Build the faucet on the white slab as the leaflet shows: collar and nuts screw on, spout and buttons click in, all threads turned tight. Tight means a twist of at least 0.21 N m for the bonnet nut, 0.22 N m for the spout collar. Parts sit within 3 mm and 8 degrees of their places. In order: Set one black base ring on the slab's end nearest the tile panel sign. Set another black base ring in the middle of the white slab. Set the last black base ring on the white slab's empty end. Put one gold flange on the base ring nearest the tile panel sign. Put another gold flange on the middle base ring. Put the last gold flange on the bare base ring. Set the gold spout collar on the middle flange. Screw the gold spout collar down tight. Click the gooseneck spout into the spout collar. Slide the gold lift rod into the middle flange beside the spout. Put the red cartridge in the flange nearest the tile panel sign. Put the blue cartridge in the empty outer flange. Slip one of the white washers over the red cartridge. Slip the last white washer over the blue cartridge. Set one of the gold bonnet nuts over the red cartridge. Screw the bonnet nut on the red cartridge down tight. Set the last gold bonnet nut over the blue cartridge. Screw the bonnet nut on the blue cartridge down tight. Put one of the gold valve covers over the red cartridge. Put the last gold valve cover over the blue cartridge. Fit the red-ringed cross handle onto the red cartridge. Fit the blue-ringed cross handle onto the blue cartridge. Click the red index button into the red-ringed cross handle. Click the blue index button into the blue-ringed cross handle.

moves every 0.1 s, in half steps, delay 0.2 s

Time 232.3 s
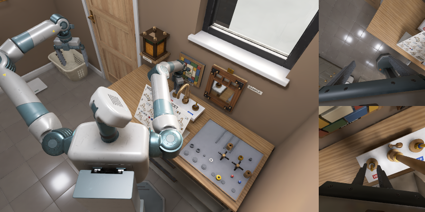C551 R541789525500600500527500404038e503686457 L377696486500600500600500499128e327642418

R524344439497578501500
R530354425497602501500
R535364418499616502500
R537378415500620500500
R538402413500622500500
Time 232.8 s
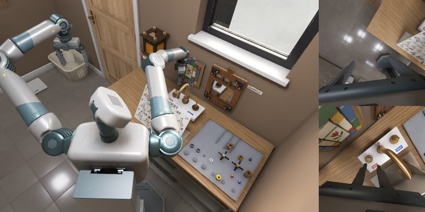C551 R544755517500600500487500401038e493661450 L377696486500600500600500499128e327642418

R539432411497622501500
R539458411497622501500e479480485
R539478411497622501500e480492490
R538490413500622500500e481498493
R538500413500624500500e482508498
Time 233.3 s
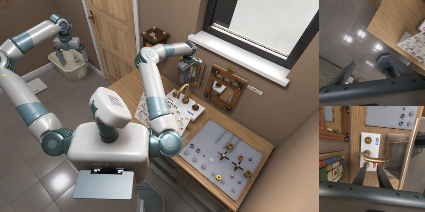C551 R550740501500600500423500436038e488653446 L377696486500600500600500499128e327642418

R536514412500624500500e486518503
R536526412498622499500e491522506
R537538410498622499500e495532511
R539548411498622499500
R539554411500622500500
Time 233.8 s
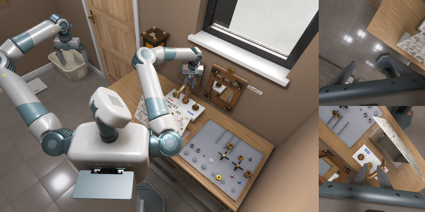C551 R557740485500600501401500515038e484653445 L377696486500600500600500499128e327642418

R538558413500622500500
R539558411500622500500
R537558410499622502500e521542520
R537558410499622502500e525542520
R538558413498622499500e528540520
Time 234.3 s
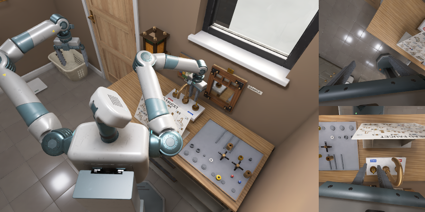C551 R563751468500600501444499583038e484660448 L377696486500600500600500499128e327642418

R538560413498622499500
R538558413498622499500
R537560410500622500500
R539558411500622500500
R536558412500622500500e557542519
